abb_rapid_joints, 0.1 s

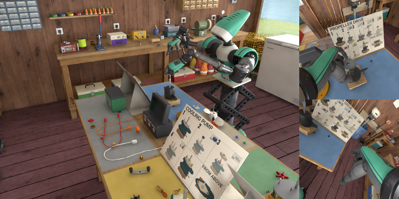R joints 79 76 -32 132 81 -98 48, 422 -263 1081, 0 0 -100, 100 0 0, 72, tips 15 -12 123, 15 106 124, 6 44 74, -10 40 66, -22 39 59. L joints 98 41 -67 91 74 -69 58, 629 83 1054, -1 -43 -90, -100 0 1, 26, tips 17 -19 107, 17 -75 108, 6 -45 63, -10 -43 55, -22 -42 51. Torso joints 195. Base. Camera 1376 1448 1657, -35 -82 -46, -92 40 -1
T_ROB_R: MoveAbsJ [78.7,76.1,-31.6,131.6,81.2,-98.1,48.2], vmax, fine, tool0;
T_ROB_R: g_MoveTo 71.8;
T_ROB_R: Set_thumb [15.1,-12.3,123.0];
T_ROB_R: Set_index [15.3,105.5,123.8];
T_ROB_R: Set_middle [6.0,43.5,74.2];
T_ROB_R: Set_ring [-9.8,40.0,66.1];
T_ROB_R: Set_little [-21.6,38.6,59.4];
T_ROB_L: MoveAbsJ [98.1,41.3,-67.5,90.9,74.5,-69.3,57.7], vmax, fine, tool0;
T_ROB_L: g_MoveTo 25.5;
T_ROB_L: Set_thumb [17.0,-19.3,107.0];
T_ROB_L: Set_index [16.6,-75.1,108.0];
T_ROB_L: Set_middle [6.2,-44.7,62.9];
T_ROB_L: Set_ring [-10.4,-43.4,55.5];
T_ROB_L: Set_little [-22.0,-41.7,50.6];
Set_torso [194.6];
Set_base [0.0,0.0,0.0];

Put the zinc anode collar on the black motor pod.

T_ROB_R: g_MoveTo 71.6;
T_ROB_R: Set_thumb [14.9,-12.0,123.1];
T_ROB_R: Set_index [15.6,105.6,124.2];
T_ROB_R: Set_middle [6.0,43.5,74.1];
T_ROB_R: Set_ring [-9.8,40.1,66.0];
T_ROB_R: Set_little [-21.5,38.6,59.3];
T_ROB_L: MoveAbsJ [96.9,41.0,-67.9,91.7,73.1,-68.3,58.8], vmax, fine, tool0;
T_ROB_L: g_MoveTo 10.6;
T_ROB_L: Set_thumb [18.0,-31.2,103.9];
T_ROB_L: Set_index [18.3,-63.1,104.1];
T_ROB_L: Set_middle [6.3,-44.7,62.8];
T_ROB_L: Set_ring [-10.1,-42.8,55.6];
T_ROB_L: Set_little [-21.5,-41.7,50.6];
Set_base [0.0,-0.2,0.0];
